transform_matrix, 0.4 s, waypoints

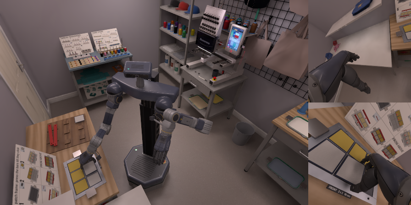R 532 -184 26, -9 -5 -99, 85 -53 -5, 56, tips 16 -1 124, 14 96 126, 6 45 63, -10 43 56, -22 42 51. L 408 324 343, 0 0 -100, -100 0 0, 96, tips 15 12 123, 21 -106 124, 4 -106 125, -12 -107 122, -28 -104 102. Base. Camera 922 538 1203, -68 -33 -65, -43 90 0
right matrix: 0.521 0.848 -0.092 0.532 0.848 -0.527 -0.053 -0.184 -0.093 -0.051 -0.994 0.026; gripper: 0.056; thumb: 0.016 -0.001 0.124; index: 0.014 0.096 0.126; middle: 0.006 0.045 0.063; ring: -0.010 0.043 0.056; little: -0.022 0.042 0.051
left matrix: 0.000 -1.000 -0.002 0.408 -1.000 0.000 -0.001 0.324 0.001 0.002 -1.000 0.343; gripper: 0.096; thumb: 0.015 0.012 0.123; index: 0.021 -0.106 0.124; middle: 0.004 -0.106 0.125; ring: -0.012 -0.107 0.122; little: -0.028 -0.104 0.102
base: 0.000 0.000 0.000

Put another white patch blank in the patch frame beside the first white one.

right matrix: 0.518 0.851 -0.084 0.536 0.850 -0.523 -0.054 -0.183 -0.090 -0.043 -0.995 0.024; gripper: 0.041; thumb: 0.015 0.007 0.126; index: 0.014 0.089 0.127
left matrix: 0.000 -1.000 -0.001 0.409 -1.000 0.000 -0.001 0.325 0.001 0.001 -1.000 0.343
